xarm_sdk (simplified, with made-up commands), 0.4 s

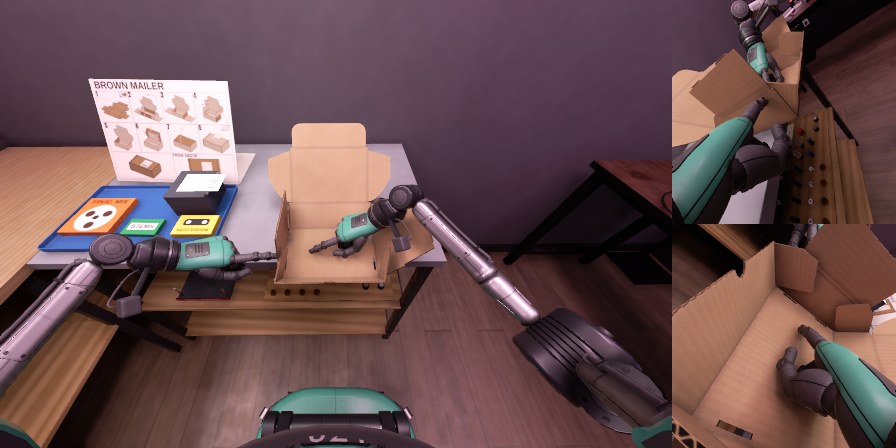R 473 -38 782, 0 1 -100, 5 100 1, 0, tips 37 83 86, 29 145 94, 3 35 74, -9 33 67, -21 34 62. L 390 225 814, 9 -18 -98, -39 90 -20, 0, tips 37 -83 86, 30 -149 89, 6 -35 72, -9 -33 67, -20 -34 62. Base. Head 0 41. Camera 141 -1 1283, 66 0 -75, 0 -100 0
right.set_servo_cartesian([472.7, -38.0, 782.4, 179.3, -0.1, 176.9])
right.set_gripper_position(0)
right.move_thumb(36.5, 83.4, 86.0)
right.move_index(29.0, 145.4, 94.5)
right.move_middle(3.4, 34.9, 74.5)
right.move_ring(-9.3, 32.8, 67.3)
right.move_little(-20.5, 33.8, 62.5)
left.set_servo_cartesian([390.4, 225.1, 814.5, -168.6, 0.7, -156.4])
left.set_gripper_position(0)
left.move_thumb(36.7, -83.1, 86.3)
left.move_index(30.1, -148.8, 89.0)
left.move_middle(5.5, -35.2, 72.4)
left.move_ring(-8.9, -32.8, 67.1)
left.move_little(-20.0, -33.8, 62.4)
base.move(0.0, 0.0, 0.0)
head.move(-0.1, 41.2)

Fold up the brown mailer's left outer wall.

right.set_servo_cartesian([470.3, -38.0, 775.3, 181.0, -0.4, 177.3])
right.move_thumb(36.7, 83.2, 86.2)
right.move_index(22.2, 135.9, 105.1)
right.move_middle(7.3, 38.7, 71.0)
right.move_ring(-9.6, 32.6, 67.9)
right.move_little(-20.4, 33.9, 62.4)
left.set_servo_cartesian([348.2, 263.3, 794.8, -166.2, 0.9, -150.5])
left.move_thumb(36.5, -82.9, 85.9)
left.move_index(23.4, -140.5, 100.7)
left.move_middle(6.1, -34.9, 72.5)
left.move_ring(-8.8, -33.0, 67.2)
left.move_little(-19.7, -33.9, 62.4)
base.move(-0.1, 0.1, 0.0)
